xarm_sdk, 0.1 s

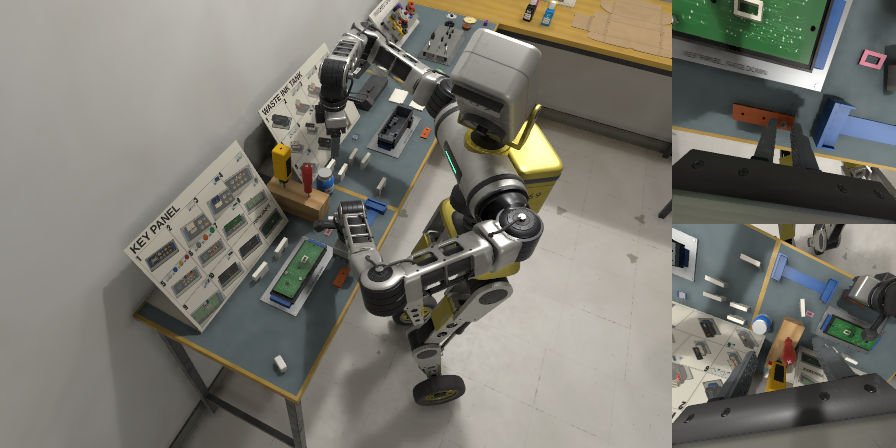R 359 -200 1132, 0 -1 -100, 1 100 -1, 76. L 346 17 881, 0 0 -100, -58 -81 0, 20. Base. Camera 519 721 1960, -12 -61 -78, -99 16 2
right.set_servo_cartesian([359.3, -199.6, 1132.3, -179.5, 0.3, 179.6])
right.set_gripper_position(589)
left.set_servo_cartesian([346.3, 17.1, 880.7, -179.9, 0.0, -35.8])
left.set_gripper_position(153)
base.move(0.0, 0.0, 0.0)

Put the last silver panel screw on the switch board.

right.set_servo_cartesian([359.3, -199.7, 1132.1, -179.5, 0.3, 179.6])
left.set_servo_cartesian([346.3, 17.1, 869.7, -180.0, -0.1, -35.8])
base.move(0.1, -0.1, 0.0)
